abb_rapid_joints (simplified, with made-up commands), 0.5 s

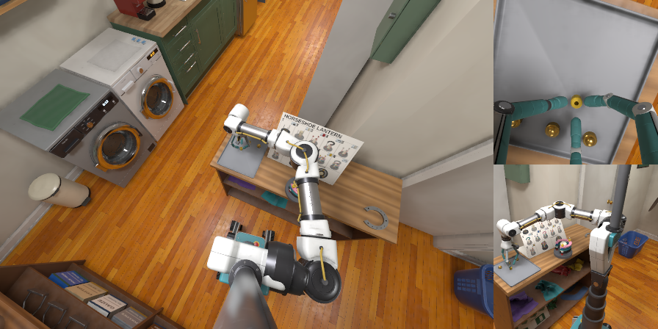R joints 95 -8 -104 67 99 -78 7, 601 188 49, 0 0 -100, 40 92 0, 28, tips 0 -20 199, 17 10 200, -18 11 200. Torso joints 371. Base. Camera 60 14 1014, 40 10 -91, 25 -97 0
MoveAbsJ [94.8,-8.0,-104.5,67.1,98.7,-77.7,7.1], v10, fine, tool0;
g_MoveTo 27.6;
Set_thumb [0.0,-19.8,199.1];
Set_index [17.3,10.2,199.7];
Set_middle [-17.7,10.6,199.9];
Set_torso [371.1];
Set_base [0.0,0.0,0.0];

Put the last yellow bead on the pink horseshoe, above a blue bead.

MoveAbsJ [92.6,-8.7,-106.5,65.8,97.7,-75.4,6.7], v80, fine, tool0;
g_MoveTo 27.0;
Set_thumb [0.0,-19.6,199.0];
Set_index [17.2,10.2,199.8];
Set_middle [-17.5,10.6,199.9];
Set_base [0.0,0.2,0.0];
